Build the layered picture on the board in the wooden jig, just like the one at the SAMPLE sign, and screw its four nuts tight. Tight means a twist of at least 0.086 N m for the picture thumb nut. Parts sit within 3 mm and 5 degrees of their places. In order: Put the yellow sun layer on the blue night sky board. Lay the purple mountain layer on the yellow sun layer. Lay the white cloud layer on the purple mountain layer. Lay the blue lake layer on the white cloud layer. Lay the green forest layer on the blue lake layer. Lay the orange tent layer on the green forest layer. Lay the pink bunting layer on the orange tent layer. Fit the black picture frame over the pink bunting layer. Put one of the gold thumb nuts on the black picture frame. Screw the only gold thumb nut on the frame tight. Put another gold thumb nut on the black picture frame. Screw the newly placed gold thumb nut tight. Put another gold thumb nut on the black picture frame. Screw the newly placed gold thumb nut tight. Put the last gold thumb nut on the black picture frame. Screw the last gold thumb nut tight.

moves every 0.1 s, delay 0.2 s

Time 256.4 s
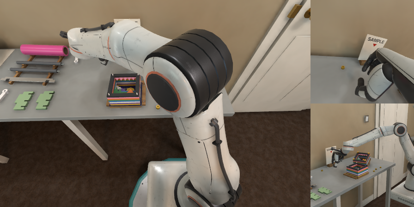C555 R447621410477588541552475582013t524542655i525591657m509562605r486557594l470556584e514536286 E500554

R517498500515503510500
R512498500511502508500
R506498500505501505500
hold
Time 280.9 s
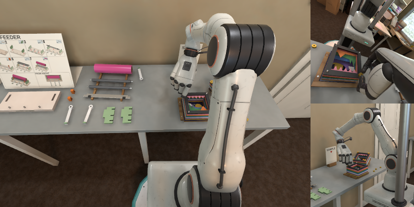C555 R539652374501600499451500413001t523551654i526582656m509564589r486560579l469560572e543546313 E500554

R501501499501500501500t500496500i499503500
Rt500497500i499503500
Ri499502500
Rm500499504r500499502l500499502
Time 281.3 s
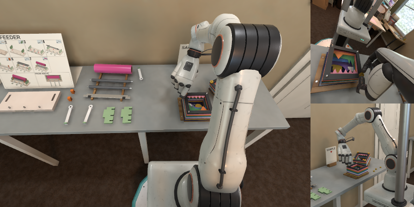C555 R540653374500600500450500413007t523547654i525586656m509564589r486560579l469560572e543546312 E500554

Rt501500500m500499508r500499505l501496504
R500499498m500499508r500498510l501498506
Rm500500509l502497505
Rm500500503r500499505l501499507
Rm500500503r500500503
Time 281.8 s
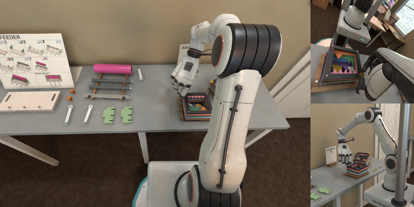C555 R539653374500600500450500413007t524547654i525587656m509562599r486557589l469556578e543546312 E500554

R500499499m500500503r500500503l500501504
R500499499500497500500r500500503l500500502
R500499499500483500500m500500503
R500499499500467500500m500500503
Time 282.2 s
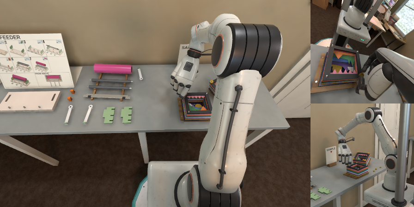C555 R539653374500600500452500413007t524547654i525587656m509562603r486557593l470556584e543546312 E500554

R499499498500455499500
R499499498500446499500
R499499498499442499500
R500499497499442498500
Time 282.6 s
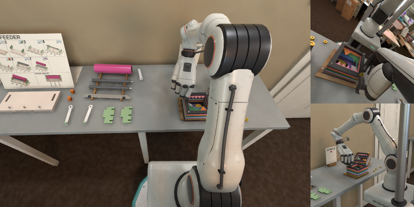C555 R539653374499600501503501400007t524547654i525587656m509562605r486557593l470555584e536545311 E500554

R500498497500442498500
R501498498500443498500
R502498498500443499500
R502498498501444499500
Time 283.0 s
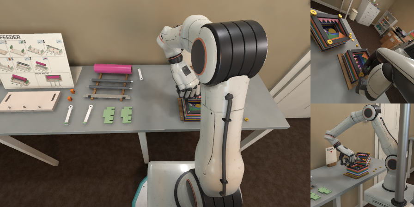C555 R540653373499600500579501439007t524547654i525587656m509562605r486557593l470555584e530538298 E500554

R502498498501445499500
R502498498501445499500t500501500i500498500
R502498499501449500500t500502500i500497499m499500499
R502498499501451500500t500501501i500499500m499500500
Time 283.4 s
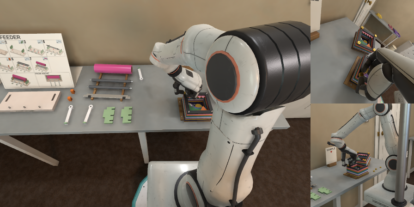C555 R541653373500600499595500530006t524547654i525587657m509562605r486557593l470555584e534530277 E500554

R502499500502457500500t500504500i501495500
R502499500502464500500t500504500
R501498500502478500500i500501500
R500498500501492501500t500502499i500497498m500500499r500500499l501500499
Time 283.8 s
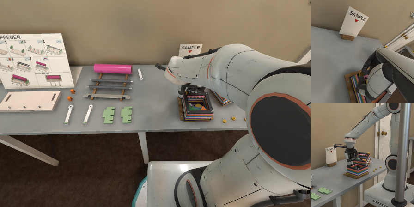C555 R542653373501600499557501582001t524550654i526584657m508562605r486557593l470555584e539529261 E500554

R500499499501508501500t501506496i501492495m500500496r500500496l501501496
R499499499501523500500t501509495i502488494m500500495
R498500498500535500500t501505497i501492497m500500495r500500496l501501496
R497500499500543500500t501507497i501491497m500500496r500500496l500501497
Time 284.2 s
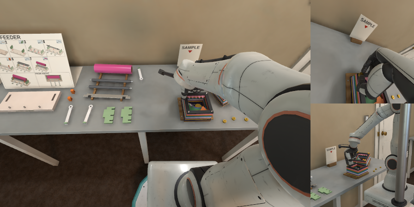C555 R542653373500600500559500581000t524552654i526583655m509562602r486557591l470556582e539529261 E500554

R497501500500548500500t502508496m500500496r500500496l500501497
R497501500499552500500t502510496i502490496m500500496r500501496l500501497
R497501501498555500500t502511495i502489495m500500496r500501496l500501497
R497501502498555500500t502512495m500500496l500501497
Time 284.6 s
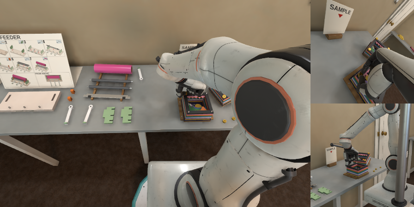C555 R541652372500600502597500526000t524551654i526582656m509562597r486557586l470557578e533531279 E500554

R498502502499557501500t502511495m500500496r499501497l500501497
R499502502499557501500t502510495i502490495m500501497
R500502502499557501500t502509496i502491496m500501497r499502498l500501498
R501502502499557501500m500502498
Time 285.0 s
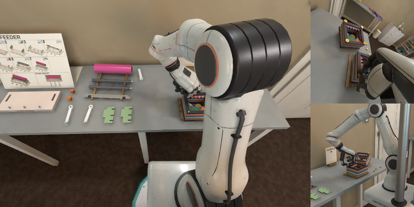C555 R540652373500600501583500444000t524552655i526582656m509562591r486558581l469559574e530539301 E500554

R501502502500557501500i501492496r500502499
R502502502500557502500t501508496r500502499
R503502501500554502500t501505498i501495498r500501499
R503502500501547502500t500501500i501500500m500499500r500499500
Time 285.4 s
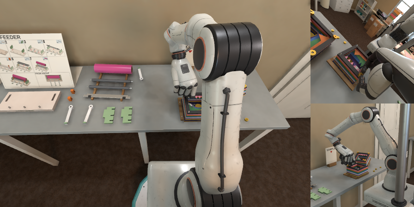C555 R539652374502600500498500400000t524551654i526582656m509564589r486560580l469560572e537546313 E500554

R502502499501534502500t500499500i500501500
R502501498501516502500t501498500i500502500
R501501498501496501500t501498500i500503500
R501500499501476501500t501497500i500503500
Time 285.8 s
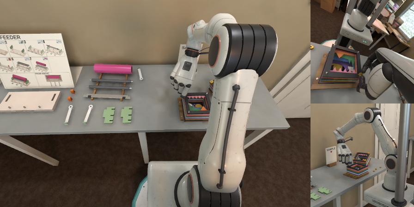C555 R539652374501600499451500413001t523550654i526582656m509563589r486560580l469560572e543546312 E500554

R500500499500461501500t500497500i499503500
R499499498500450500500m500499504r500499503l500499502
R499499498500445499500m500499508r500499505l501498505
R500499498500443498500m500498510r500499505l502496506
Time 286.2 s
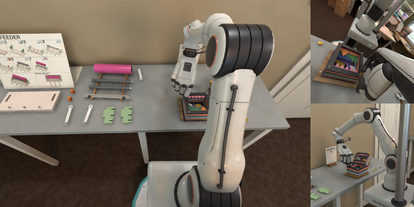C555 R539653374499600501501501400007t524547654i525586656m509563590r486559581l469559573e537546312 E500554

R500499498500443498500m500500509r500499509l501498507
R500498497500442498500m500500503
R501498497500443498500m500500503r500499506l500500504
R502498498500443498500m500500503
